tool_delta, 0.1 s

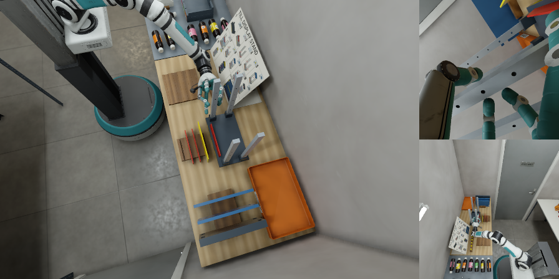R 46 839 454, 24 -1 -97, 97 0 24, 38, tips 0 -28 146, 102 -33 138, 16 22 146, -16 21 146, -102 -33 138. Base. Camera 1026, 3 95 31, 100 -3 0

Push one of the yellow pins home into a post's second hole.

R500500496500500500501t500500501i510497492m501501500r500501501l490497492 B500500500
